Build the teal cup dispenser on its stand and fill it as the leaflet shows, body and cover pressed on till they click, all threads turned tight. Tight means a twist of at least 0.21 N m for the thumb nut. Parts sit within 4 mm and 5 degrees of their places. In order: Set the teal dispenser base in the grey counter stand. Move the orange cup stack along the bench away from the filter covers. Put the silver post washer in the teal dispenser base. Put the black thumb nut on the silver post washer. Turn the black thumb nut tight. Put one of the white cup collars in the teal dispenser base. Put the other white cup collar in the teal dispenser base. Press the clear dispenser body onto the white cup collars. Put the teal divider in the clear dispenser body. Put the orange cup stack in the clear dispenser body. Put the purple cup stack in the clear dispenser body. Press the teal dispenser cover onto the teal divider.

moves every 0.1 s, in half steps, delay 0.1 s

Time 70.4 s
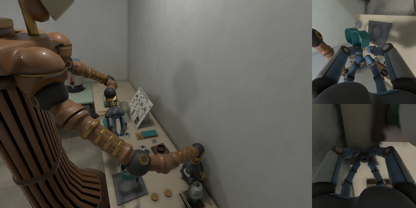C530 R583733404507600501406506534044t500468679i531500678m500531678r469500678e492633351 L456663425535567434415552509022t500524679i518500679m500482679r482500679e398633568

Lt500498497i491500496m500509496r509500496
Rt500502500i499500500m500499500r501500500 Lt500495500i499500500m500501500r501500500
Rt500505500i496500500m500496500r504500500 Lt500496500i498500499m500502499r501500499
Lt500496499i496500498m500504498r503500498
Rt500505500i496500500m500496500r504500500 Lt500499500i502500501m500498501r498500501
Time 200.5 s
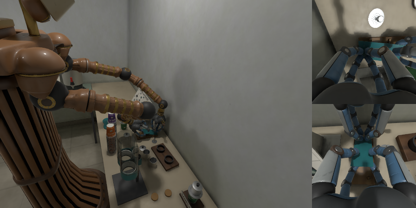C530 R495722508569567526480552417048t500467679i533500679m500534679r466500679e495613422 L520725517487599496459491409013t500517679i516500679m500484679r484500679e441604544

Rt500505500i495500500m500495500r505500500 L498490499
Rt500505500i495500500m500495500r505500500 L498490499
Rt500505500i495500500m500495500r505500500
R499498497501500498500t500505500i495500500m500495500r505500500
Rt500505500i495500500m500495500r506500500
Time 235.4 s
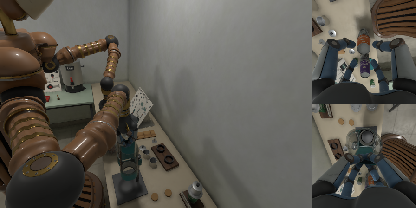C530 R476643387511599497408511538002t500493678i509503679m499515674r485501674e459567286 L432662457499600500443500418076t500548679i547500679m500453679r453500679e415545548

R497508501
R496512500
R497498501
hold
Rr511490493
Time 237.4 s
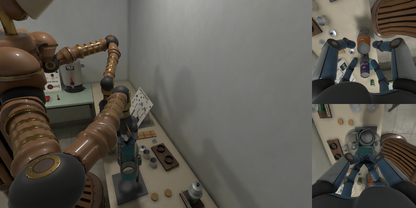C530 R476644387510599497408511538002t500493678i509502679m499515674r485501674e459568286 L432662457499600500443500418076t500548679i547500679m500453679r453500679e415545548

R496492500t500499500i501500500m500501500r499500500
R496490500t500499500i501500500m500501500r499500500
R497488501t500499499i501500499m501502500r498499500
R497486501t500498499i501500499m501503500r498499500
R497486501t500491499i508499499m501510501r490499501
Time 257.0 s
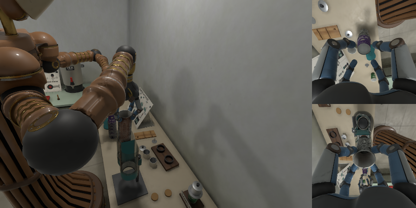C530 R471605398497600501407497537065t500458678i543500679m500543679r458500679e464551294 L423662497500600500443500418075t500547678i548500679m500452679r452500679e367581584

R497584501e508546498
R496570500e507544499
R496556500e505536496
R496538500
R498522499
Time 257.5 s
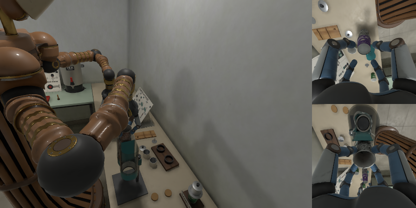C530 R471629398497600501407497537065t500458678i543500679m500543679r458500679e466563293 L423662497500600500443500418075t500547678i548500679m500452679r452500679e367581584

hold
R497500501
Rt500508497m499486494r513499495
hold
hold
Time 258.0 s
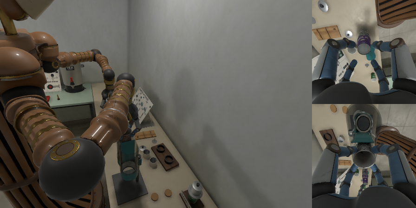C530 R471632398498600501407498537065t500458678i543500679m500543679r458500678e466565293 L423662497500600500443500418075t500547678i548500679m500452679r452500679e367581584

R498502499
R498506499
R497508501
R497508501
R497506501
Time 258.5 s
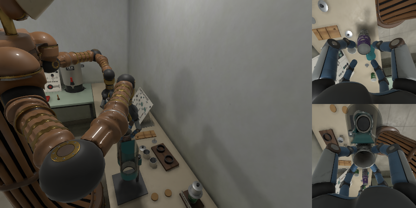C530 R471634398498600501407498537066t500458679i543500679m500543678r458499678e466566293 L423662497500600500443500418075t500547678i548500679m500452679r452500679e367581584

hold
Rm500487496r512500496
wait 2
Rt500507497i489501496m500489496r511500496
R496496500t500503499i495500499m500495499r504500499
R496494500t500499500i501500500m500501500r499500500
R498492499t500499500r499500500
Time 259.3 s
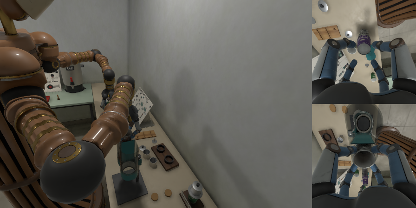C530 R471635398498600501407498537066t500457679i543500679m500543679r457500678e466567293 L423662497500600500443500418075t500547678i548500679m500452679r452500679e367581584

R498492499t500499500i502500500m500501500r499500500
R497492501t500498500i502500500m500502500r498500500
R497494501t500496500i503500500m500503500r497500500
Ri503500500m500503500r496500500
hold
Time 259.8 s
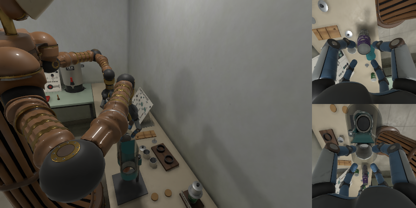C530 R471633398498600501407498537073t500454679i546500679m500546679r454500679e466566293 L423662497500600500443500418075t500547678i548500679m500452679r452500679e367581584

Rt500499500
R497496501t500498500i503500500m500503500r497500500
R497486501t500494500i507500500m500507500r494500500 L497504501
R496474500502500501500t500494500i506500500r494500500 L497512501
R495452504509500505500e489490487 L497524501
R495436509520500509500e477502476 L497536501
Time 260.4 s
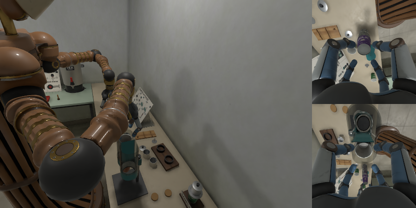C530 R471631398497600501407497537087t500447679i553500679m500553679r447500679e466565293 L423664497500600500443500418075t500547678i548500679m500452679r452500679e367582584

R491438520538500518500 L497544501
R488448527554500527500 L496550498
R488458530562500529500e449632459 L498552499
R490462531564500530500e446642469 L498550499
R488468530562500529500e449650489 L498540499
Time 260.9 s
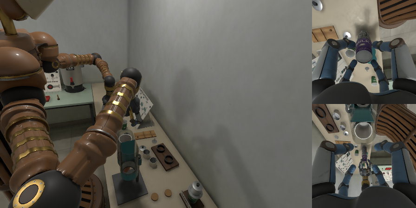C530 R468616404483593532409472532090t500445679i555500679m500555679r445500679e455582282 L423675497500600500443500418075t500547678i548500679m500452679r452500679e367590583

R487472532562502529500e444640495 L497532501
R486474534560502528500e446634507 L497522501
R486474534558502527500e449640527 L497512501
R486476535559500525500e450644543 L497506501
R485476540557500524500
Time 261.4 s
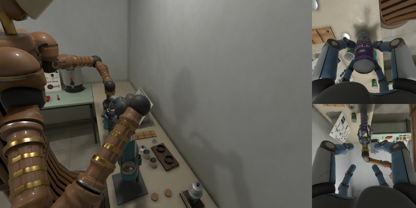C530 R465607413464555575422438507090t500445679i555500679m500555679r445500679e441619282 L423684497500600500443500418075t500547678i548500679m500452679r452500679e367595582

R484478542551502523500
R484482542541502520500e461604565
R486490535531500514500e471576555
R488502523520500509500e476552540
R492506511512500504500
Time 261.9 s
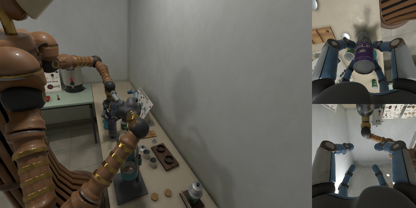C530 R462600425457505590437427474090t500445679i555500679m500555679r445500679e429649298 L423685497500600500443500418075t500547678i548500679m500452679r452500679e367595582

R494502503504500502500
hold
R498500499
hold
hold
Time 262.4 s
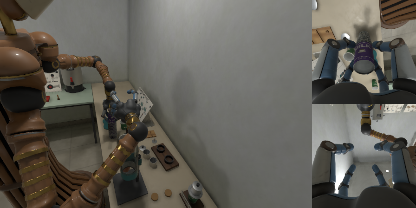C530 R461601427457500590438427471090t500445679i555500679m500555679r445500679e426653300 L423685497500600500443500418075t500547678i548500679m500452679r452500679e367595582

hold
L497498501
hold
L497500501
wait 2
Lt500498500i497500500m500503500r503500500
Lt500496500i495500500m500505500r505500500
Li495500500m500505500r505500500
Lt500496500i495500500m500505500r505500500
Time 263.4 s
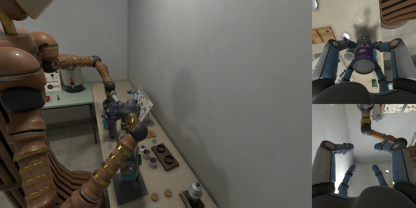C530 R461601427457500590438427471090t500445679i555500679m500555679r445500679e426653300 L423685497500600500443500418069t500544678i544500679m500455679r456500679e367595582

Lt500496500i495500500m500505500r505500500
Lt500496501i495500500m500505500r505500500
Lt500496501i495500500m500505500r505500500
Lt500495500i498500500m500506500r505500500
Lt500498499i498500499m500502499r502500499
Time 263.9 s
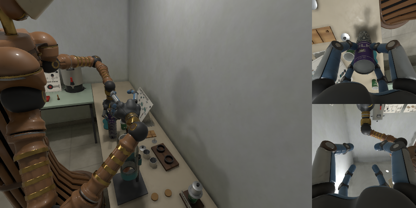C530 R461601427457500590438427471090t500445679i555500679m500555679r445500679e426653300 L423685497500600500443500418058t500539680i539500680m500461680r461500679e367595582

Lt500496498i492500497m500507497r507500497
Lt500492497i487500495m500512495r512500495
Lt500490496i485500494m500515494r514500494
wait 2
L497484501m500513495
L497466501
L499440502493500496500e477468513
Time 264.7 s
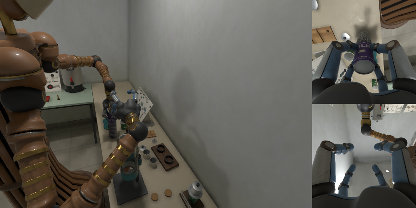C530 R461601427457500590438427471090t500445679i555500679m500555679r445500679e426653300 L423683497500600500443500418055t500537679i537500679m500463679r463500678e366595582

L498418504484500491500e447454522
L497406510471500487500e402450529
L495404513459500483500e363476526
L495408513452500479500e339516516
L497412514449500477500
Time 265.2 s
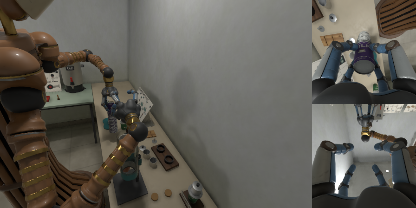C530 R461601427457500590438427470090t500445679i555500679m500555679r445500679e426654300 L423662498509598480442489419055t500537679i537500679m500463679r463500678e347585588

L500412513445500475500
L501410512440500472500
L503410511436500470500
L504408509436498470500
L504408505436498470500
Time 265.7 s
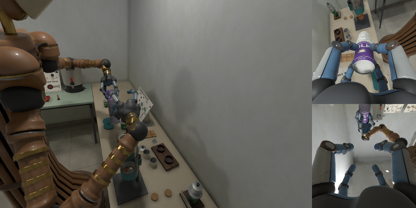C530 R461600427457500590438427471090t500445679i555500679m500555679r445500679e426653300 L424634500532566432435463433055t500537679i537500679m500463679r463500678e307605582

L506406501436500470500e471628432
L509404496440502472500
L513402489443500474500
L518414475452500479500
L522442459467500485500e539560466
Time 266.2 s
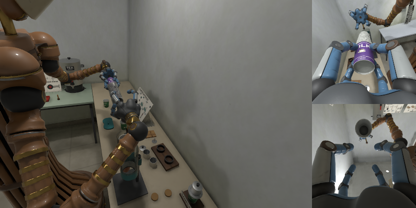C530 R461601427457500590438427471090t500445679i555500679m500555679r445500679e427653300 L427607499543514411425451457055t500537679i537500679m500463679r463500678e301636566

L520468454480500491500e535536480
L514486462e525520491
L508496477e515510497
L503498490e508506498
L499498497e504504497
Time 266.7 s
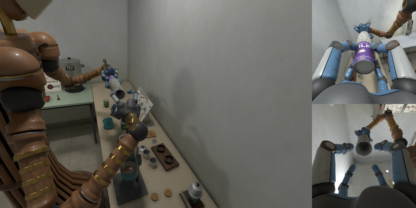C530 R461601427457500590438427471090t500445679i555500679m500555679r445500679e426653300 L432600490543501410422450463055t500537679i537500679m500463679r463500678e308645562

L496498498498500499500e501502498
Lm501514495r513499496
L498500499
hold
hold
